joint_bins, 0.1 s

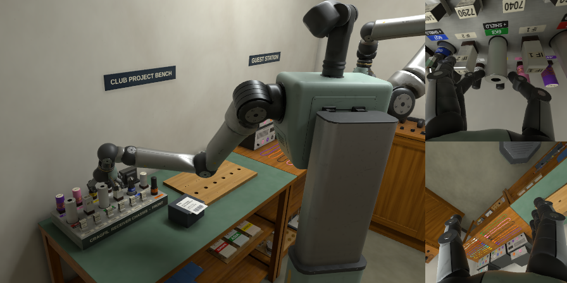R joints -9 137 24 121 -69 44 54, 416 -338 501, 0 0 -100, 0 100 0, 126, tips 0 -75 145, 23 74 147, 0 74 147, -23 74 147. L joints 27 15 83 87 6 -88 -152, 341 767 148, 44 24 -87, -50 87 -2, 42, tips 0 31 145, 23 -77 146, 0 -28 146, -23 -87 141. Torso joints 871. Base. Camera -843 501 845, 91 -14 -38, -14 -99 4

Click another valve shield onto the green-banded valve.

128 128 128 128 128 128 128 255 128 128 128 128 128 128 128 128 128 128 128 128 128 128 128 128 128 128 128 90 128 128 128 128 119 123 128 127 128 128 123 125 128 128 128 128
